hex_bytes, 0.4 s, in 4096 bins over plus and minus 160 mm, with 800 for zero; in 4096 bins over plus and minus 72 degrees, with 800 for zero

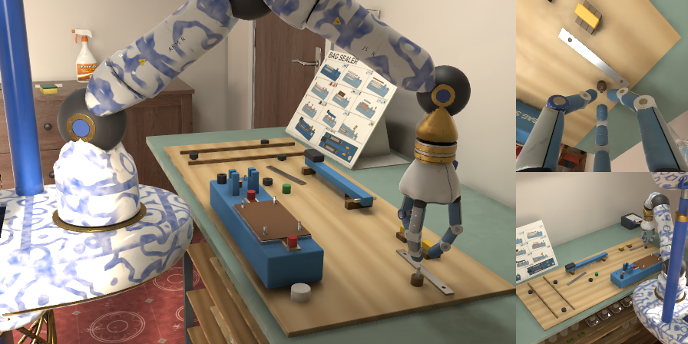R 268 396 801, -1 100 0, 41 1 -91, 18, tips 0 -17 147, 15 9 147, -15 9 147. Base. Camera 470, 1 32 95, 100 -2 0

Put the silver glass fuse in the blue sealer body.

804803920800800800EEE80083C8047BF7DB80783A7DB807800800800
